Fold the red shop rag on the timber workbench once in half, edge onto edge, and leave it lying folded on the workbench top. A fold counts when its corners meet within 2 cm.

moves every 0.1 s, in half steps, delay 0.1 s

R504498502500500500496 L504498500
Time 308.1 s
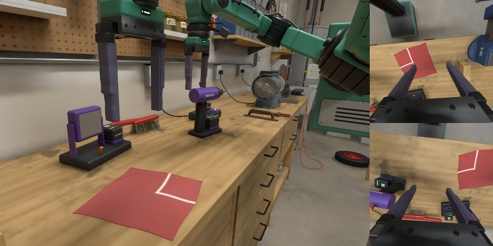C515 R507519430500600500445500417080e574471460 L479518334500600500445500417080e540470292

R509502499500492500500 L504504510500506500500
R518508499500482500491 L504514528500516500497
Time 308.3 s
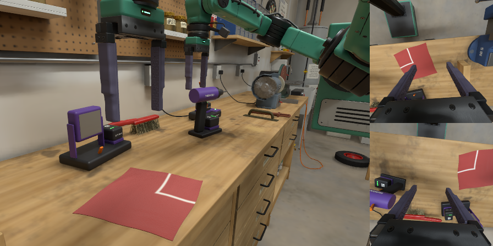C515 R507519430500600500447500415076e574471461 L480519335500600500444500417080e540470292

R529516499500470500500 L502526546500528500500
R535522500500458500492 L502538562499540502500
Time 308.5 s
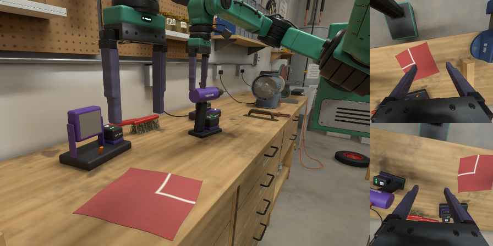C515 R510521429500600500456500410068e576472463 L479522339501600500436500424077e537472293

R538526498500452500500 L502548568499544502500
R538526497500450500492 L503552566502544501496
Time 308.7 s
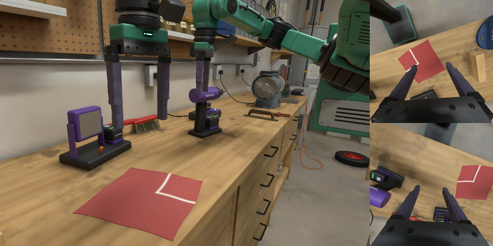C515 R513524429500600500473500404060e578474466 L479527347500600499424499435077e532475295

R538528497500450500500 L502554562502546501500
R536530496500450500493e517514522 L503556560502546501500
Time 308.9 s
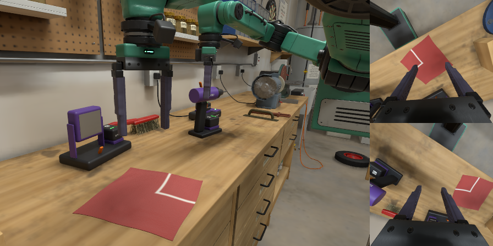C515 R517527429500600501492501400052e580476469 L479533353500600499414500449073e528476297

R536532496498452499500e516514520 L504560558502546501500
R534534497498452499492e514518519 L502564553502546501497
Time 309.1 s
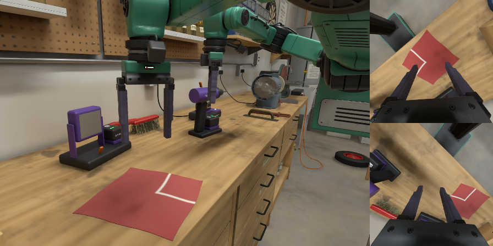C515 R521531428500600500511500401045e582477472 L480540359500600499406500465073e525473301

R531534498500450500500 L501568548502546501500
R529536499501450498493 L501570544502546501500
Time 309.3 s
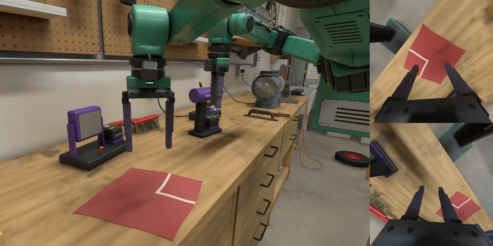C515 R524535428499600500529500404037e583480474 L480547365501600499402501481070e522472306

R527538498500452500500 L502574538501546503500
R525538497500452500500 L501576533501546503500
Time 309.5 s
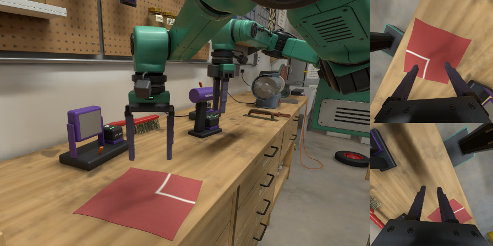C515 R526539428500600500546500411030e584482475 L479556369500600499400500499070e519472310

R524538499500450500500 L503572529502542501500
R522540499500450500500 L501564522502538501500
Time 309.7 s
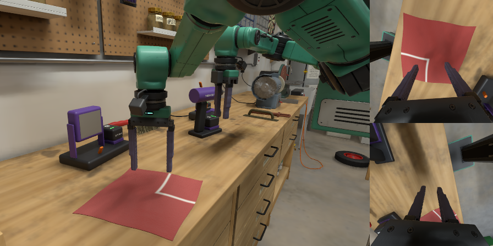C515 R529543428500600500562500422030e585485477 L480564372501600499401501515070e515472315

R520542498500452500500 L501552513502530501500
R516542498500452500500e506516507 L501540509504522502500
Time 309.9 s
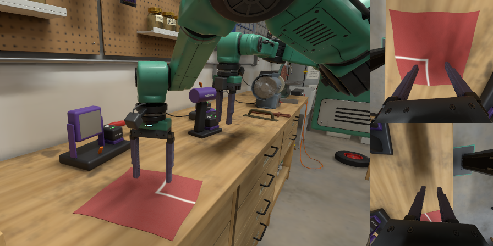C515 R531548427500600500576500435030e586487478 L480570374501600499404501526070e513474318

R514540497500454500500 L502528505501514503500
R513536499500458500500 L502520501
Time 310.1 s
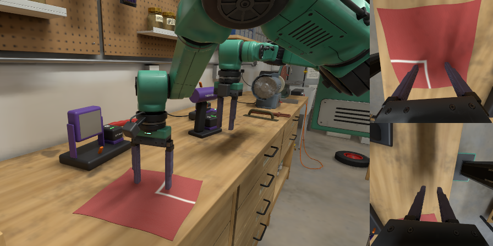C515 R532554427500600500588500452030e587489478 L480574374500600499405500532070e512475319

R509528499500466500500 L502514501502502501500
R506522500500476500500 L502508501
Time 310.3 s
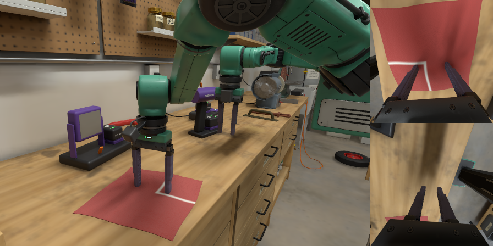C515 R533556427500600500592500461030e587491479 L479575374500600500406500533070e512475320

R504514500500486500500 L503510499500500500500
hold
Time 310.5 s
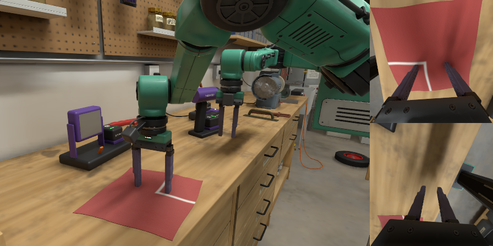C515 R534558427500600500594500467030e587492479 L480575375500600500406500533070e512475320

hold
hold
L507508509
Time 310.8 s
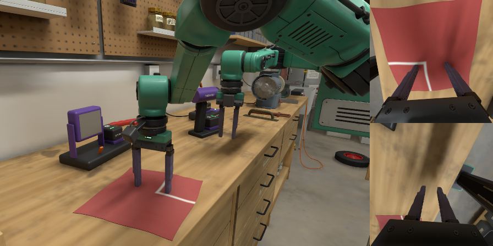C515 R534558427500600500594500467030e587492479 L480575375500600500406500533070e512475320

L513506525
L523504544
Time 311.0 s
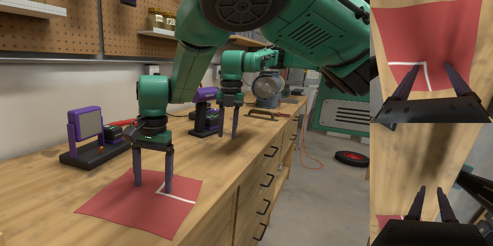C515 R533558427500600500594500467030e587492479 L480575376500600500406500533070e511475322

L530504558
L531504565
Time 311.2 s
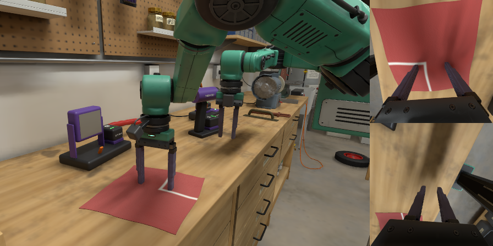C515 R533558427500600500594500467030e587492479 L483575383500600500406500533070e510474326

L533504566
L531502561
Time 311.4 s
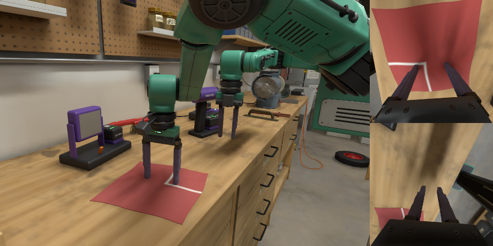C515 R533558427500600500594500467030e587492479 L485575388500600499406500533070e509473332

L525502549
L517502531
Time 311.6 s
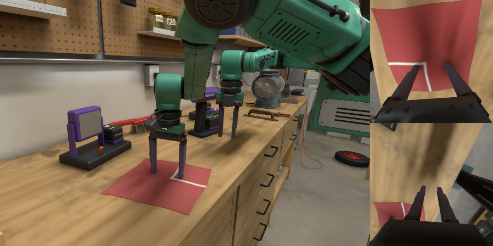C515 R533558427500600500594500467030e587492479 L488575394500600499406500533070e508473337

hold
hold
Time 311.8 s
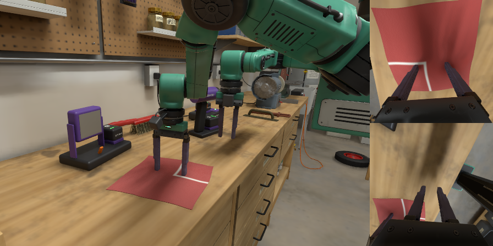C515 R533558427500600500594500467030e587492479 L490575397500600499406500533070e508473338

hold
R491502485 L509486484
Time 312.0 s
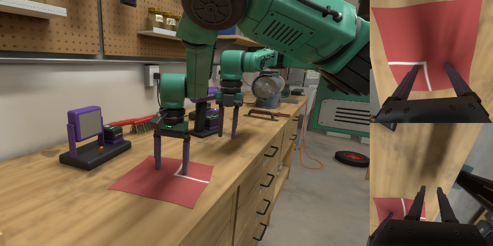C515 R533558427500600500594500467030e587492479 L490575397500600500406500533070e508473338

R482506471 L516468463500500500490
R473510452 L521460435500500500475
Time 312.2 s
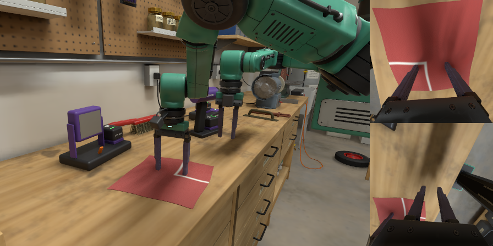C515 R532559425500600500594500467030e584492476 L491573395500600500406500533070e510471333

R469512444 L528466418
R480508461501500503500 L522480442e519512430
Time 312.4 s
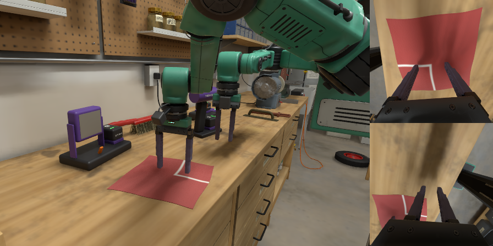C515 R528560420501600500594499467030e578493472 L493569387500600500406500533045e513470323

L511494479500500500500e503528462
R498502499 L506498490498500499485e499528476
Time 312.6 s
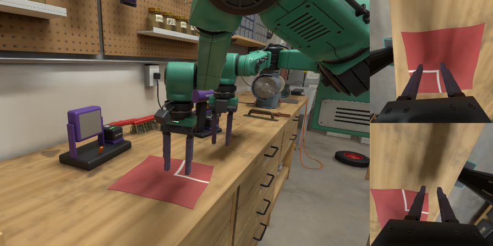C515 R526561416500600501594500467030e577493471 L495567382500600501406499533045e513473318

R484512480 L517496455e520534441
R473520456 L528494418e547560398
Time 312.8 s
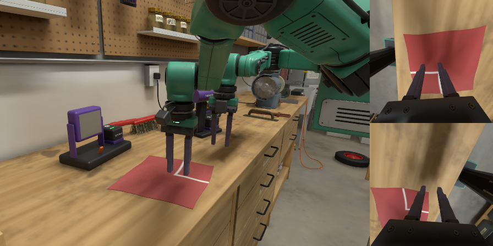C515 R526561416500600500594500467030e575494469 L495567380500600500406500533030e515477312

R474522448 L530500413e557588396
R478522454 L525506424e560618419
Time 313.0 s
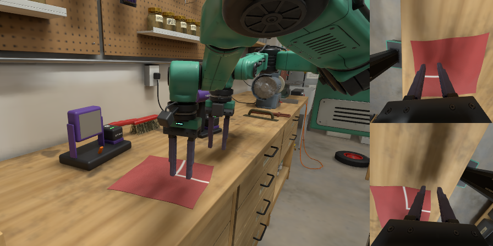C515 R522564411500600500594500467030e571496464 L498567371500600501406500533030e522487300

R486518472 L519508449
R493514491 L516510477
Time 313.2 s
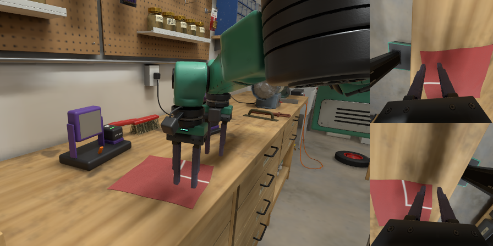C515 R520566405500600501594500467030e569497461 L500567363500600502406500533030e528501294

R497510501 L508508482497500501500e534576491
R498508499 L502506475497498503500e555634508
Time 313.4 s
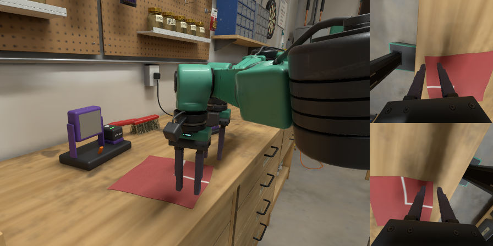C515 R519568405500600500594500467030e568497460 L501569361500600501406500533030e532509292

R499506493 L511506483498500499500e561664541
R501504492 L516506498e536608543
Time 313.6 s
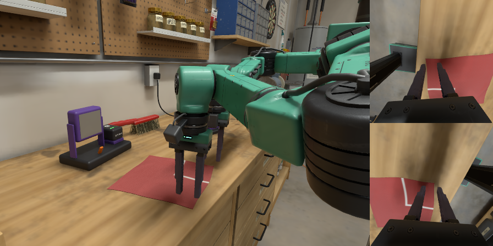C515 R518569405500600500594500467030e568498460 L501569359499600501405499532030e539526296

L509502504e509538521
hold
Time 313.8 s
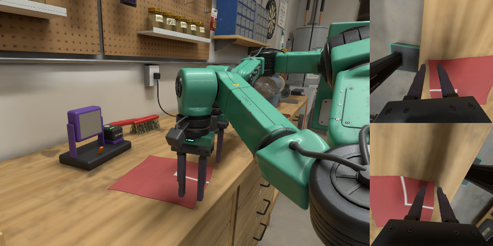C515 R518569404500600501594501467030e568498459 L502570359500600501406500533030e540531299

R501498503
R502500501 L502500501
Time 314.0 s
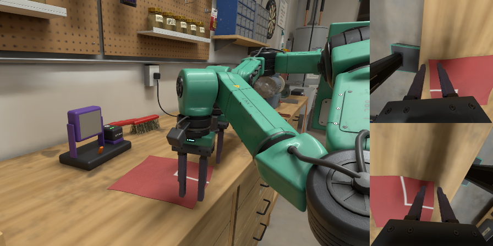C515 R518569404500600500594500467030e568498459 L502570359500600500406500533030e540531299

R503508499 L502506501
R504516502 L504514502e497488492
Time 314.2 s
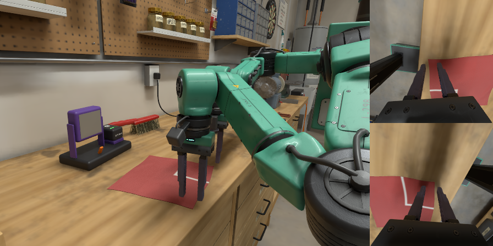C515 R518570404500600500594500467030e568498459 L502571359500600500406500533030e540531299

R503518503498500499500 L505518504e494482489
R501516503 L505516504e496484490
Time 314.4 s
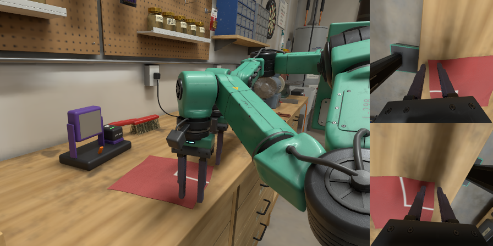C515 R518572404500600500594500467030e568500459 L502572360500600500406500533030e539529297

R501514503 L501510503e497488492
R502510501 L502506501e495484491
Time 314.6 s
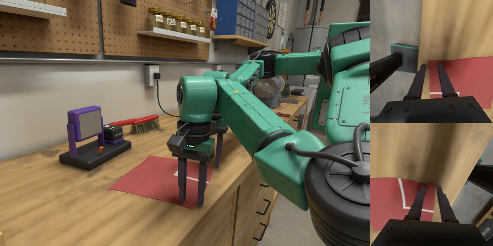C515 R518574405500600500594500467030e568500459 L503574360500600500406500533030e539528297

R504506500 L504504500e495484491
R504502500 L504504500e494486493
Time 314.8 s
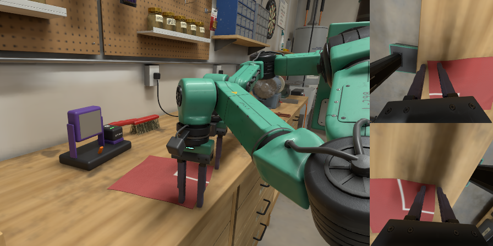C515 R518575405500600500594500467030e568501459 L502575360500600500406500533030e538526296

Le497492497
R502502501 L504502500500500500500
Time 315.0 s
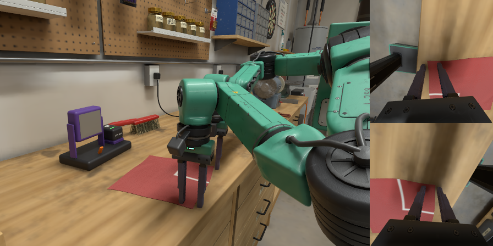C515 R518575405500600500594500467031e568501459 L502575360500600500406500533030e538525295

hold
hold
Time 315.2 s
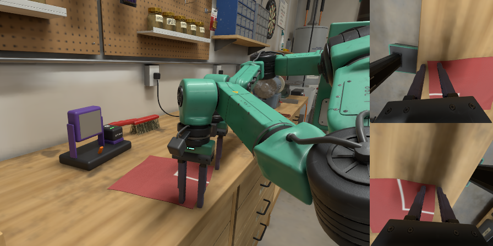C515 R518575405500600500594500467030e568501459 L503575360499600500406499533030e538525295

hold
R502504501 L502504501
hold
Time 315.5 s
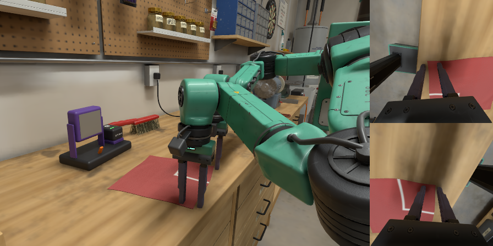C515 R518575405500600500594500467030e568501459 L503575360499600500406499533030e538525295

hold
R502506501
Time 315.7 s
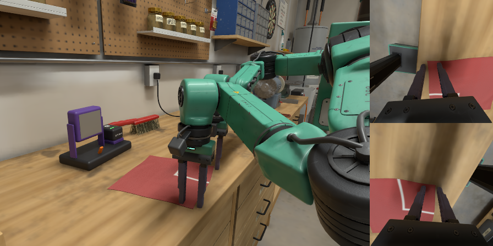C515 R518575405499600500594500467030e568501459 L502575360499600500406499533030e538525295

hold
L503506499
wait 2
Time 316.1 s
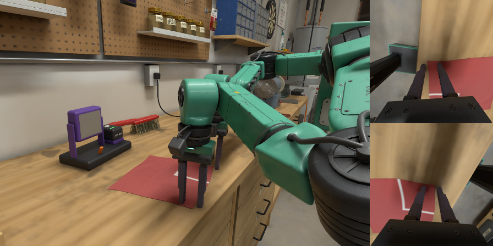C515 R518575405499600500594501467030e568501459 L502575360499600500406499533030e538525295

R502506501501500498494 L502506501499500497494
R499506502 L500504500
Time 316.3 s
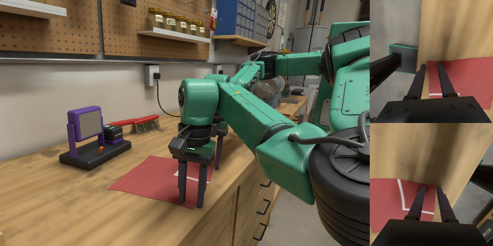C515 R518575405499600500594501467030e568501459 L502575360499600500406499533030e538525295

R497506503498500499488 L497504501501500498489
R497506503 L497506503
